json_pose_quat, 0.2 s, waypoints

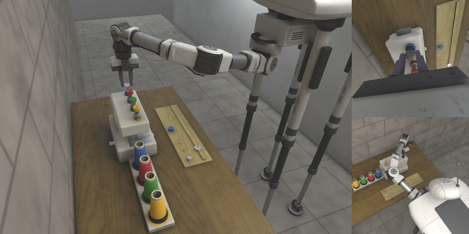R 814 -147 240, 0 0 -100, -100 0 0, 27. Base. Camera 949 869 775, -27 -77 -58, -94 33 0
{"arm": {"position": [0.814, -0.147, 0.240], "rotation": [0.001, -0.706, 0.708, -0.002], "gripper": 0.027}, "base": [0.000, 0.000, 0.000]}

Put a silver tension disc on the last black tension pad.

{"arm": {"position": [0.814, -0.147, 0.235], "rotation": [0.000, -0.708, 0.706, 0.000], "gripper": 0.000}}
